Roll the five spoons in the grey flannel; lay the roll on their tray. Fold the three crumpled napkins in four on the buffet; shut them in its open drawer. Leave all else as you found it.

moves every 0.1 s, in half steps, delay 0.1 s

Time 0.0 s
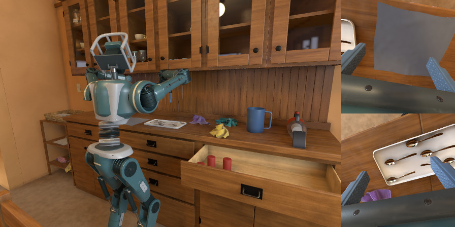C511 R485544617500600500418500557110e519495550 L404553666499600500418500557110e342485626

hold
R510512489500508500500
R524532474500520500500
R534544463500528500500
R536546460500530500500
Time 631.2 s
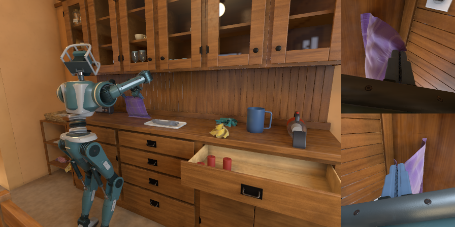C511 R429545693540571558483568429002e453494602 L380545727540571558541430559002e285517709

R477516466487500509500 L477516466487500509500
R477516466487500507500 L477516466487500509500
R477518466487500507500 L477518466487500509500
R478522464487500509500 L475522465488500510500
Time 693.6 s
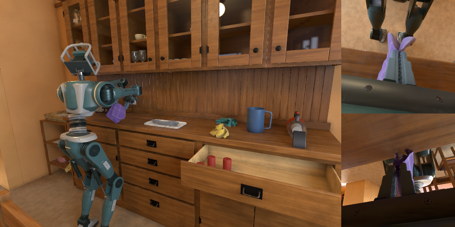C511 R387569687468582453583501445010e426521641 L372550663468582453417499555002e316513703

R486512479482500513500 L495492493483500512500
R488510480482500513500 L496492494482500513500
R488508480483500512500 L496492494480500512500
R488510480483500512500 L496492494483500512500
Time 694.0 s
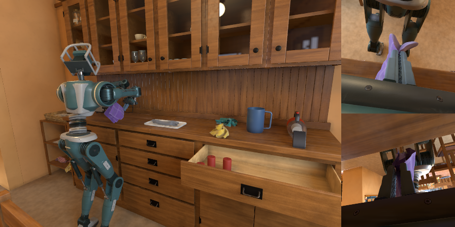C511 R384571682460572442583501445010e425525641 L371548662461572443417499555002e318516702

R488508483484500510500 L497492496487500509500
R492506489490500506500e494506504 L498496499490502506500
R496502496496500503500 L499498497494500504500
hold
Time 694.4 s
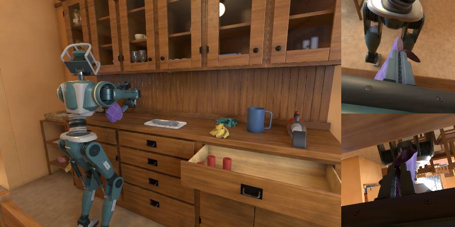C511 R382573679456562435583501444010e423528642 L370546661456563435417499556002e320519702

hold
hold
hold
hold
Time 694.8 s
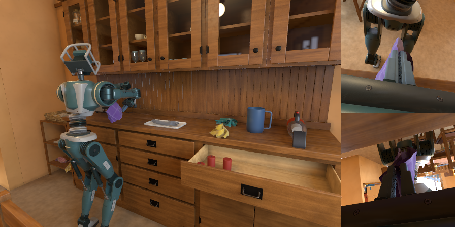C511 R382573679456562435583502445010e423528642 L370546661456562435417499555002e320519702

hold
hold
hold
hold
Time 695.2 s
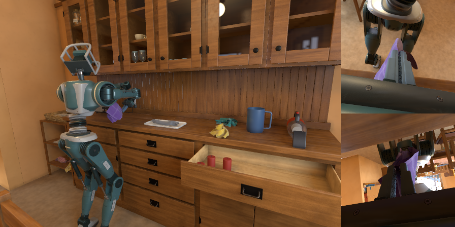C511 R382573679456562435583502445010e423528642 L370546661456562435417499555002e320519702

hold
hold
hold
hold
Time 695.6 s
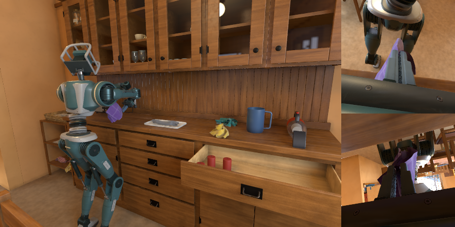C511 R382573679456562435583502445010e423528642 L370546661456562435417499555002e320519702

hold
hold
hold
hold
R500500504500502500500 L497500505500504500500
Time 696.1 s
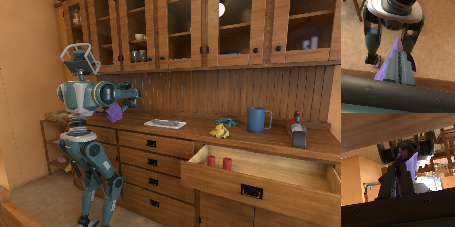C511 R382573679456562435583502445010e423528642 L370546661456562435417499555002e320519702

R501502512501506498500 L495502513501508498500e498490499
R499502520501512498500 L490504524504512497500e501468498
R500502527504516497500 L488506532504514496500e495450497
R500502531504516496500 L487506538504516496500e499442493
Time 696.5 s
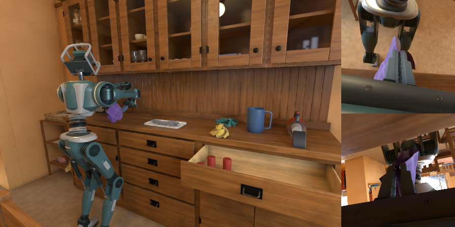C511 R382573682452563438580501439010e422528642 L369547665453563439420499561002e320516701

R499504533504518496500 L486506540504518496500e501442489
R499504533504518496500 L485506539504520496500e505446487
R501502534504518496500 L486506542506520496500e505456487
R501502534504518496500 L486506540506518496500e505462487
